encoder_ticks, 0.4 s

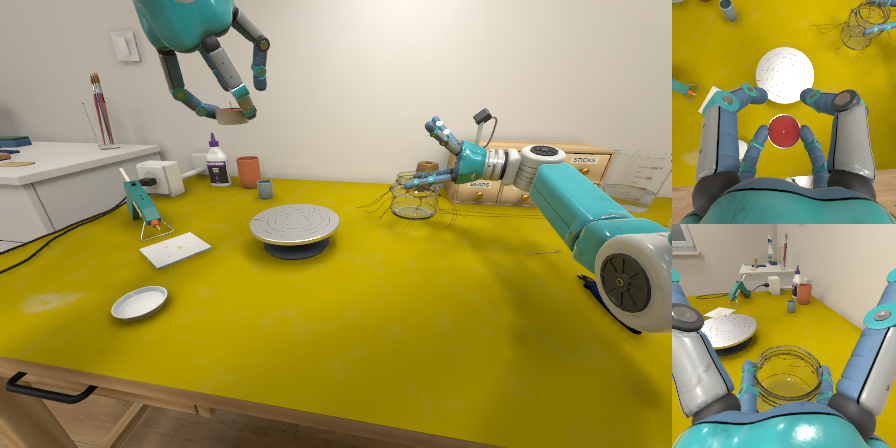R joints 17 28 44 73 96 -75 58, 521 -529 160, 85 52 0, 37 -61 -71, 126, tips 0 -105 99, 103 0 101, 0 72 124, -65 0 128. L joints 76 -4 -33 76 -143 86 -26, 517 -165 283, 42 -50 -76, -19 -87 47, 49, tips 0 31 123, 31 0 123, 0 -32 123, -32 0 123. Torso joints 408. Camera 152 -54 282, 74 -52 -43, -58 -81 0
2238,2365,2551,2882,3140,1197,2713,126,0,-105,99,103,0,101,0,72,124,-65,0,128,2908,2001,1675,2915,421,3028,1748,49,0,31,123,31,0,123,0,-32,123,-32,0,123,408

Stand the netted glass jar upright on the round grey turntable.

2238,2365,2549,2892,3140,1197,2722,126,0,-104,99,103,0,101,0,53,129,-55,1,130,2908,2002,1675,2916,421,3028,1748,35,0,31,123,32,0,123,0,-12,117,-13,0,116,408
